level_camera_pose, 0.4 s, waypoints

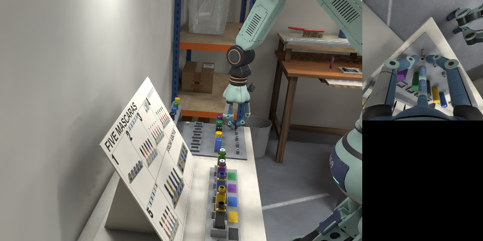R 214 528 1186, 0 100 0, 23 0 -97, 18, tips 0 -17 147, 15 9 147, -15 9 147. Base. Camera 559, 2 41 91, 100 -4 0
R554632547500600500523500403018t500500500i500500500m500500500 B500500500

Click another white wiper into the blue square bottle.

R553633547500600501523500403019
